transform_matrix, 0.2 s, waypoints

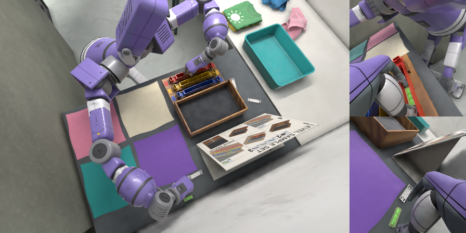R 669 -304 53, 9 -3 -100, 30 95 0, 35, tips 14 13 124, 14 81 125, 6 43 74, -10 40 66. L 357 203 43, -8 4 -100, 47 88 -1, 27, tips 15 -18 124, 15 -75 125, 6 -45 63, -10 -43 56. Base. Camera 599 -318 933, -16 27 -95, 80 60 4
right matrix: -0.950 0.300 0.088 0.669 0.298 0.954 -0.031 -0.304 -0.093 -0.003 -0.996 0.053; gripper: 0.035; thumb: 0.014 0.013 0.124; index: 0.014 0.081 0.125; middle: 0.006 0.043 0.074; ring: -0.010 0.040 0.066
left matrix: -0.877 0.473 -0.078 0.357 0.472 0.881 0.036 0.203 0.086 -0.005 -0.996 0.043; gripper: 0.027; thumb: 0.015 -0.018 0.124; index: 0.015 -0.075 0.125; middle: 0.006 -0.045 0.063; ring: -0.010 -0.043 0.056
base: 0.000 0.000 0.000

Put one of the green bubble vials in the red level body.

right matrix: -0.949 0.301 0.089 0.668 0.299 0.954 -0.033 -0.304 -0.095 -0.004 -0.995 0.046; gripper: 0.034; thumb: 0.015 0.013 0.124; middle: 0.006 0.044 0.074
left matrix: -0.877 0.473 -0.078 0.357 0.472 0.881 0.036 0.203 0.086 -0.006 -0.996 0.049; gripper: 0.030; thumb: 0.015 -0.015 0.124; middle: 0.006 -0.045 0.062
